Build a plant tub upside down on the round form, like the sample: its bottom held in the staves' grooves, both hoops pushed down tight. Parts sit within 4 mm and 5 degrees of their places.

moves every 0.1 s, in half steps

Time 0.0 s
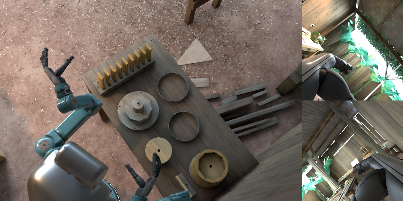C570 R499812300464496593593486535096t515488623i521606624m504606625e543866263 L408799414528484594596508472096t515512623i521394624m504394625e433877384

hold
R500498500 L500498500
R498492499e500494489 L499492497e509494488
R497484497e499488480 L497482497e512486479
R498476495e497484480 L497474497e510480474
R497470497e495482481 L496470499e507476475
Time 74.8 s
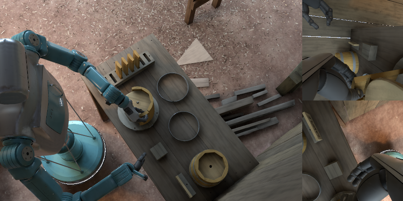C570 R500864313549542576477591465029t515524624i521569625m504569625e419840258 L500881372561576524462502592010t516466625i521441626m504441625e414853434

L495504509493500495500
L495502509493500495500
L497500507493500497500
hold
hold
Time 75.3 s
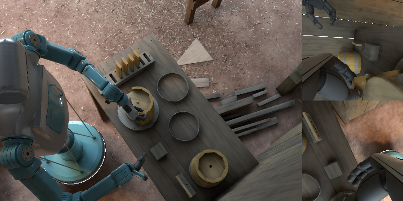C570 R500864313549542576477591465029t515524624i521569625m504569625e419840258 L500881373563575519462508592011t516466625i521440626m504441625e412854437

hold
Lt501488496i500508497m500504498
Lt500496499i500503499m500501500
Lt500501500i500499500m500499500
Lt500501500i500499500m500499500
Lt500502500i500498500m500498500
Lt500502500i500498500m500497500
Lt500504500i500495500m500495500
hold
Li500498500m500498500
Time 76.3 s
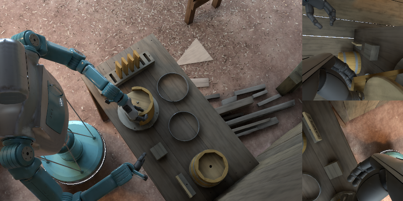C570 R500864313549542576477591465029t515524624i521569625m504569625e419840258 L500881373563575519462508592022t516471625i521435626m504435625e412854437

hold
hold
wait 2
L500494500
L500484500
L499468502502502501500
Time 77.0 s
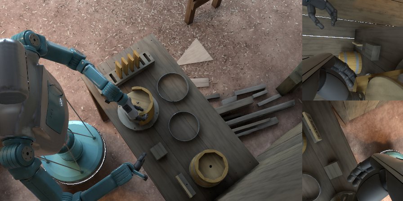C570 R500864313549542576477591465029t515524624i521569625m504569625e419840258 L499879373563575519462508592023t515472625i521435626m504435625e412854437

L499454504503506503500
L498444512503514508500
L496444522506520513500
L493454534508526518500
L490468543508530518500
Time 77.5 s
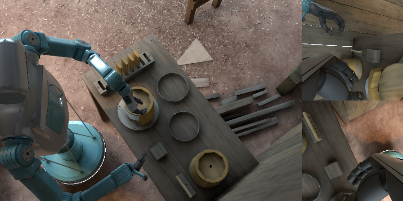C570 R500864313549542576477591465029t515524624i521569625m504569625e419840258 L498866379558580513479499598023t516472625i521435626m504435625e420846446

L484478552504534517500
L482486557501534515500
L480492563499534513500
L476496568498536512500
L470498572496536509500
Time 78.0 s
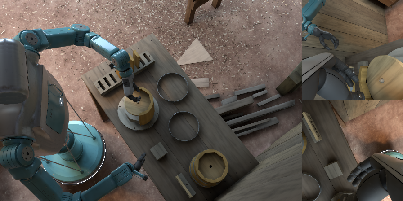C570 R500864313549542576477591465029t515524624i521569625m504569625e419840258 L492863395550587496512498599023t516472625i521435626m504435625e420836462

L469502576493536506500
L464506578492538503500
L462508582490538503500
L459510585491536501500
L456514586491536496500
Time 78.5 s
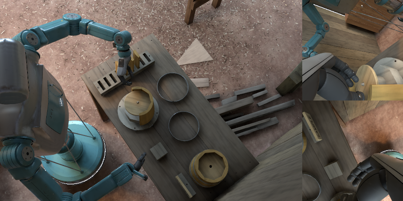C570 R500864313549542576477591465029t515524624i521569625m504569625e419840258 L482865416543586473544506590023t516472625i521435626m504435625e411831474

L453518585490536494500
L452520587490536494500
L453524585490536492500
L455530579490534488500
L459536568490532488500
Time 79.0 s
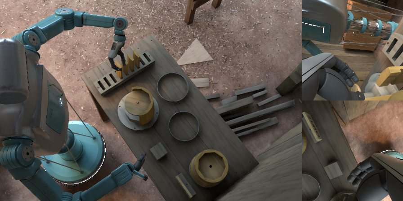C570 R500864313549542576477591465029t515524624i521569625m504569625e419840258 L469871438538579451571509570023t516472625i521435626m504435625e402829481

L465538557492530488500
L478540536495524490500
L488542519498516495500
L495536509499508497500
L499528502
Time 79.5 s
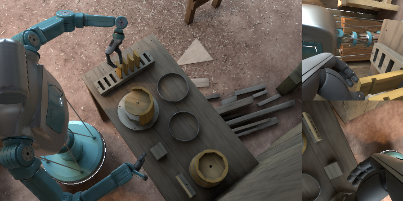C570 R500864313549542576477591465029t515524624i521569625m504569625e419840258 L464881445534574442582507557023t516472625i521435626m504435625e402831479

L500520500
L502512501
L502506501
L501502498
hold
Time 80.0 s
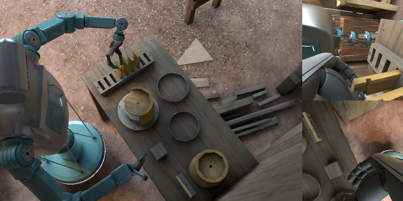C570 R500864313549542576477591465029t515524624i521569625m504569625e419840258 L465883445534574442582507557023t516472625i521435626m504435625e403832478

hold
Lt500495500i500504500m500503500
Lt500493500i500507500m500505500
Lm500505500
Lt500494500i500507500m500505500
Lt500499499i500502499m500505500
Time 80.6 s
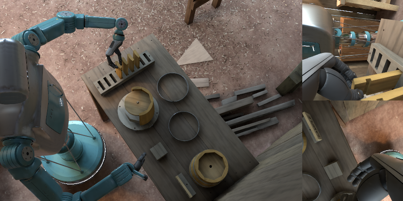C570 R500864313549542576477591465029t515524624i521569625m504569625e419840258 L465883445534574442582507557013t515468625i521440626m504440626e403832478

Lt500495498i500505498m500501499
Lt501488496i499507497m500502498
Lt501482494i499511496m500503498
Lt501481494m500504498
L500494500i499512496
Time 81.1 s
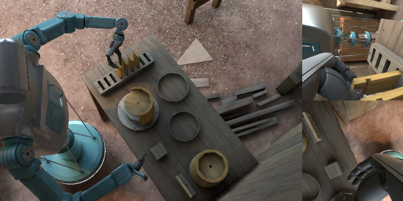C570 R500864313549542576477591465029t515524624i521569625m504569625e419840258 L465883445534574442582507557011t515466624i521441626m504440625e403832478

L500484500
L500466500t502483495m501505498
L501450496
L501444481500496500500
L500446460500490500500
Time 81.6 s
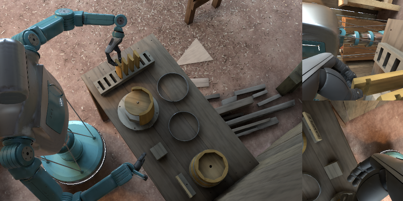C570 R500864313549542576477591465029t515524624i521569625m504569625e419840258 L465874443535574443581507558010t515466625i521441626m505440625e401830481

L500464432500486500500
L502482406498486499500e487510499
L500494393498484499500
L502500389500482500500
L502504389499482502500
